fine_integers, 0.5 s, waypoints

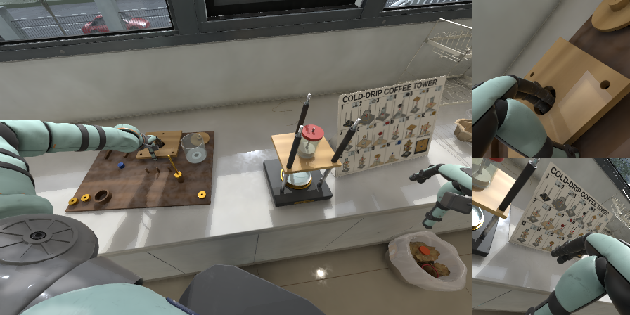R 398 -225 1054, 0 0 -100, 100 0 0, 81, tips 13 -10 103, 18 89 104, 3 90 105. L 462 556 814, -1 0 -100, -91 -41 1, 56, tips 13 -5 105, 20 -73 105, 5 -74 105. Base. Head 22 45. Camera 122 32 1383, 58 27 -77, 37 -93 -4
39821,-22546,105368,-22212,-22185,-24,8060,1267,-1037,10330,1780,8898,10428,341,8962,10528,46173,55612,81350,26347,-16984,-27,5584,1266,-502,10469,2037,-7328,10524,513,-7364,10506,0,0,0,3857,7806

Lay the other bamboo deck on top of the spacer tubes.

39827,-22534,105369,-22210,-22183,-25,8060,1258,-1031,10331,1784,8896,10429,337,8961,10529,46178,55634,81233,26358,-16991,-35,4596,1266,-912,10469,2035,-6694,10524,512,-6751,10507,4,-6,-2,3854,7804
